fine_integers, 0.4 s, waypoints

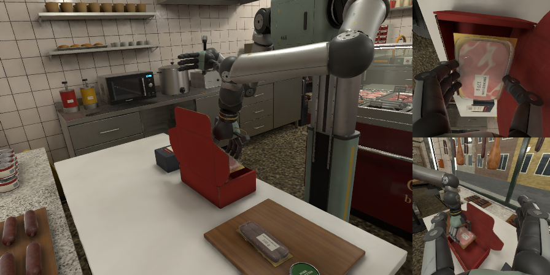R 496 -104 1289, 58 81 -7, 81 -56 16, 126, tips 0 -75 145, 23 74 147, 0 74 147, -23 74 147. L 526 94 989, 8 -24 -97, 98 20 4, 78, tips 0 49 145, 23 -47 147, 0 -47 147, -23 -45 147. Base. Camera 886 822 1354, -37 -87 -33, -91 41 -8
49614,-10447,128935,-16812,-10463,-17013,12610,0,-7530,14510,2303,7363,14674,0,7363,14674,-2303,7363,14674,52614,9363,98942,18478,22551,-1954,7818,0,4922,14495,2303,-4662,14678,0,-4666,14689,-2303,-4463,14661,0,0,0

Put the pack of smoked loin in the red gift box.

49469,-10410,129003,-16794,-10487,-17028,12610,0,-7528,14510,2303,7360,14675,0,7360,14675,-2303,7360,14675,53019,7922,98850,18641,22661,-2436,6367,0,2851,14303,2303,-3346,14629,0,-3233,14586,-2303,-3279,14585,2,3,0
